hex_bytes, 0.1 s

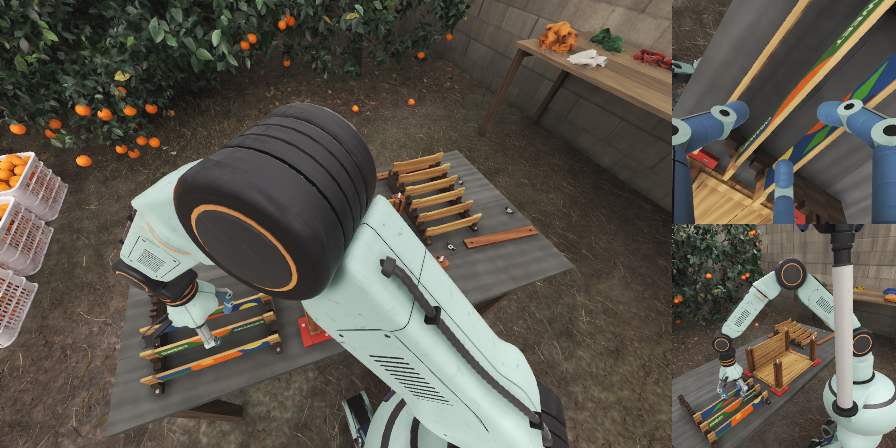R -278 606 189, 3 100 -6, -46 7 88, 63, tips 0 -40 147, 34 19 146, -34 20 147. Base. Head -18 52. Camera 721, 0 79 62, 100 0 0

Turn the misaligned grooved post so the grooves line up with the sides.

6FD77176B7D37F969E85C800800800800800800800800800800800800800800
